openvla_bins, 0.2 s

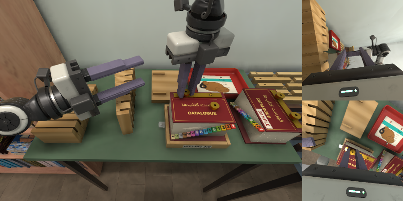R 100 -27 410, 0 64 77, 96 -21 18, 22. L -32 -68 351, 87 -38 32, 0 -64 -77, 56. Base. Head 0 50. Camera 421, 0 -64 -77

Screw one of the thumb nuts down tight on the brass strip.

128 128 128 129 151 155 0 128 128 128 128 128 128 111 128 128 128 128 128
